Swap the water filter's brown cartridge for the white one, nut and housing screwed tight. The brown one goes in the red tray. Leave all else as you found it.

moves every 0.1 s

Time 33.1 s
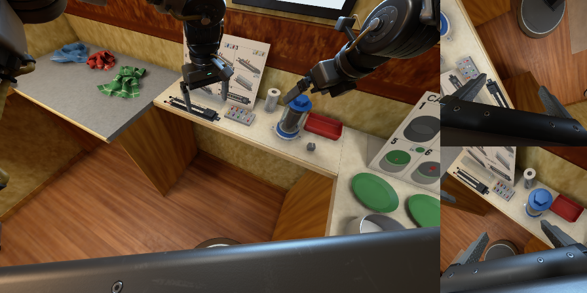C555 R556574344484588545594500533110e625512301 L489590354500600500411500454110e442505314 E495554

B568500499
B567500499
B561500499
B555500499
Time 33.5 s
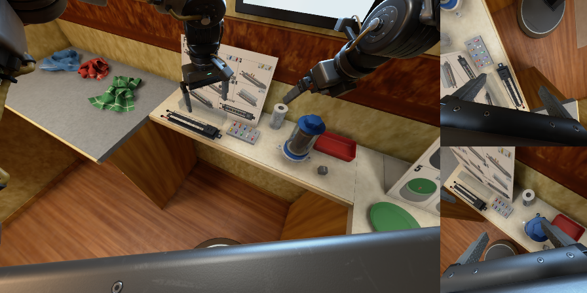C555 R556575344484588544594500533110e626512296 L489590354500600500411500454110e442505309 E495554

B547500499
B537500499
B526500500
B515500500
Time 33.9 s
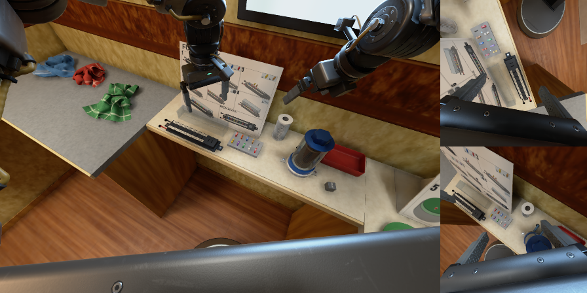C555 R556575344484588544594500533110e625512298 L489590354500600500411500454110e442505311 E495554

B505500498
B500500490
B499500477
R502499499 B500500463
